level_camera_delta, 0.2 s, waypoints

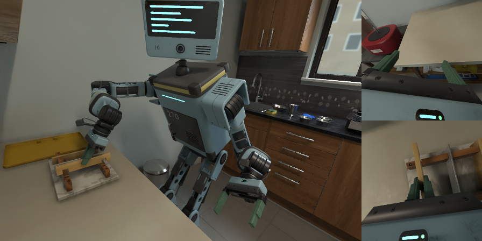R -363 397 608, -42 84 -35, -65 -1 76, 11. L 184 410 393, -56 41 -72, -58 42 69, 110. Base. Camera 1300, 2 31 95, 100 -7 0

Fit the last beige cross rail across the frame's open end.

R500509500499500499489 L500500500 B500500500
